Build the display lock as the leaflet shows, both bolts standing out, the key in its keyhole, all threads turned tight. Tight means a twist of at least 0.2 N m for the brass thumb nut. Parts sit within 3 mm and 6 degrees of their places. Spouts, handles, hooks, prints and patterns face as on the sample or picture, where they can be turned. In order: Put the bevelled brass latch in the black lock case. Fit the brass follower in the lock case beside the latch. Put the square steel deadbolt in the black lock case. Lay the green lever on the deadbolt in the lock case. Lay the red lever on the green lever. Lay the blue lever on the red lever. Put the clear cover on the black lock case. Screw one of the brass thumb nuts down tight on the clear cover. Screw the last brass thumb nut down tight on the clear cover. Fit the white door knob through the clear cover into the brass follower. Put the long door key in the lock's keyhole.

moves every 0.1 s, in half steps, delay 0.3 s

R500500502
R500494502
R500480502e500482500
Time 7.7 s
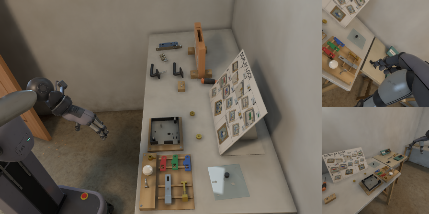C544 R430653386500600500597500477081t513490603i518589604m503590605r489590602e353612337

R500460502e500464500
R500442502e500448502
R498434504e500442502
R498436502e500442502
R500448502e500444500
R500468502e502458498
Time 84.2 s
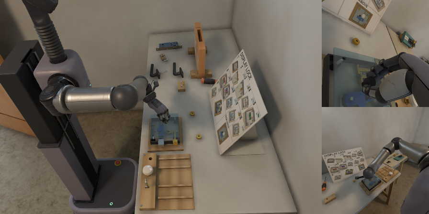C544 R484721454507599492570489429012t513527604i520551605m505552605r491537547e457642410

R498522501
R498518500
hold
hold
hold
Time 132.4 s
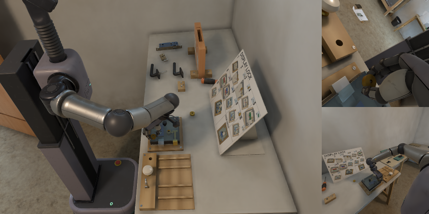C544 R471727436500600500400500496017t512525604i521554605m505553605r492536547e449654390

R498498500500560500500t507526490i497486495m500492497
hold
hold
R498498501500502500500t507524490
Rt506524491m500493497
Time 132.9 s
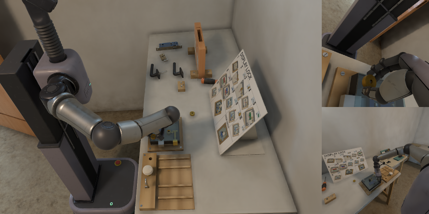C544 R471727436500600500417500555017t512525604i520554605m505553605r492536547e442654381

R498498500500514500500
R498498500500538500500
R498498500500560500500
R498498500500574500500
R498498501500568500500
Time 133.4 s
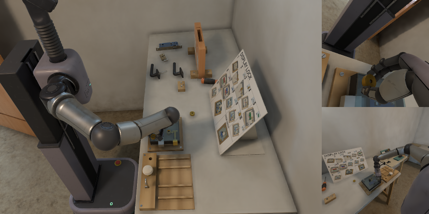C544 R471727436500600500421500561017t512525604i520554605m505554605r492536547e441654379

R498498501500546500500
hold
hold
hold
hold
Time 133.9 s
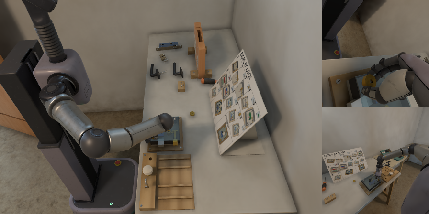C544 R471727436500600500449500586017t511525604i520554605m505554605r492536547e434654373

R498498501500520500500
R498498501500538500500
R498498501500554500500
R498498501500556500500t509523491
R500498502500542500500
R500498502500526500500t513523491m499490496
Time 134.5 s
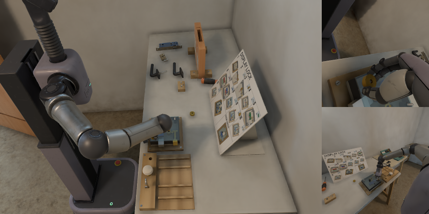C544 R471727436500600500459500591017t510525604i521554605m505554605r492536547e431653371

hold
hold
hold
Rt515524491
R500498502500510500500e491506494
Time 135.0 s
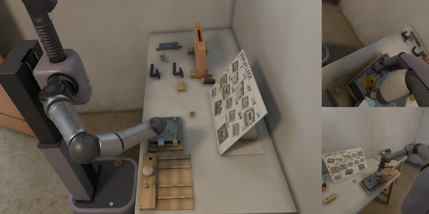C544 R471727436500600500481499598016t508525604i521553605m505555605r492536547e428653369

R500498502500528500500
R500498502498544500500
R500498502498554500500
R499498504500548500500
hold
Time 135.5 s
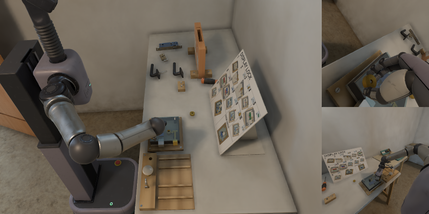C544 R471727436499600500488499599017t509525604i521553605m505555605r492536547e426653367

hold
R497498503500506500500t515523491i496486495m500493497
hold
Rt513523491
Rt506524490i497486495m500491497
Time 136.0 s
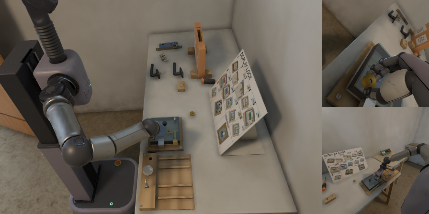C544 R471727436500600500511500599016t509525604i521554605m504554605r492536547e423652366

Rt504520493i498489496m500493497
Rt501507498i499496499m500498499
Rt500499500i500501500m500501500
Rt501498500i500502500m500502500
Rt501497500i500503500m500503500
Rt501497500i500504500m500504500
Rt498493500i499507500m501506500r500499504
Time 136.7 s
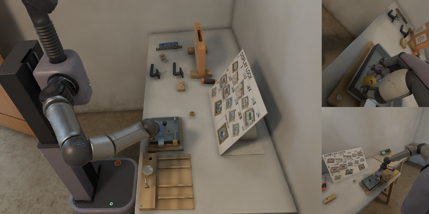C544 R471727436500600500512500599021t516522605i521555605m504555605r492536547e423652366

Rt497495500m501504500r500498505
Rt497497500i499503500r500498506
Rr500499504
Rt499500500r500500503
Rr500500502
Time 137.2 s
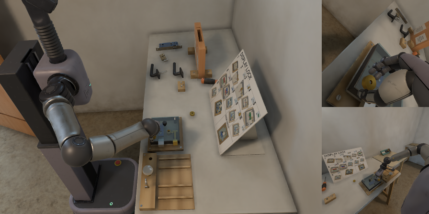C544 R471727436500600500512500599033t514516605i520562605m505561605r492534552e423652366

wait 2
R500480502500498500500
R503462505500492500500
R512450511500474500500
R522452520498452500500t499498500i500503500m501503501
R534466531498424500500
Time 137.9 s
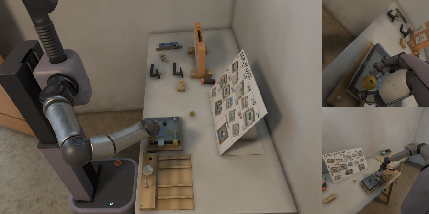C544 R471726436500600500512500599033t513516605i520562605m505562605r492534555e422652366

R543482542500402500500i500502500
R550492549502386500500m500501500
R551496554502380500500
R553496554502376500500
R551498554502376500500
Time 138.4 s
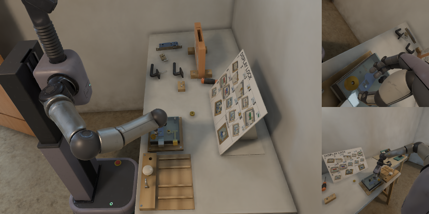C544 R476719440500600499470501595038t512514605i520565605m506564606r492534555e437651375

R551498552500376500500
R551498552500376500500
R553498552500376498500
R551498552500376500500
R551498552500376500500
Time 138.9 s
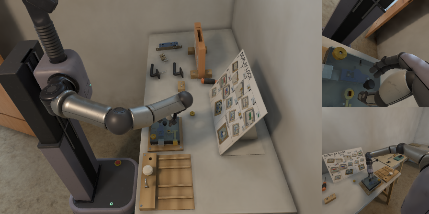C544 R487719450499600500409499542038t512514605i520565605m505565606r492534555e456654404

R551496552500376500500
R552496550500376498500
R552498550500376498500
R554498548499376498500
R554498548499374498500
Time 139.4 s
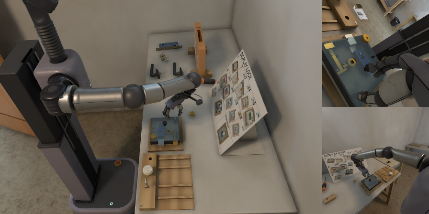C544 R498719460499600501409499460038t512514605i520565605m505565606r492534555e459657435

R556496549499374498500
R556496547500374498500
R555498546500376498500
R551502545500382498500
R544518540500398498500
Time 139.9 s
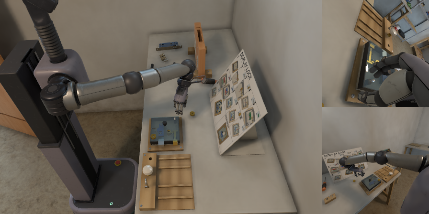C544 R508719470499600500469500405038t512514605i520565605m505565606r492534555e456657450

R533536533500418500500
R521550522500446500500
R511552513500468500500
R504538507
hold
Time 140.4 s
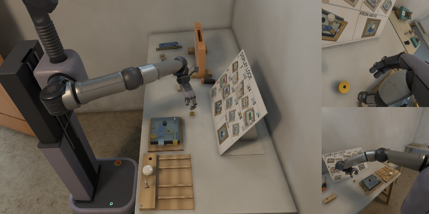C544 R517722477499600500540500408038t512514605i520565605m505565606r492534555e457654449

hold
R498502500
R498500500
hold
hold
